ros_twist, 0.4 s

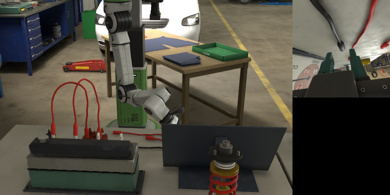R 695 360 813, 8 71 -70, -99 11 0, 36. Base. Camera 2138 318 1578, -93 -9 -36, -9 100 -1

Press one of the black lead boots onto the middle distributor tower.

twist: {linear: {x: 0.006, y: 0.081, z: -0.070}, angular: {x: 0.16, y: -0.02, z: 0.06}}
gripper: {position: 0.036}
cmd_vel: {linear: {x: 0.000, y: 0.000}, angular: {z: 0.000}}
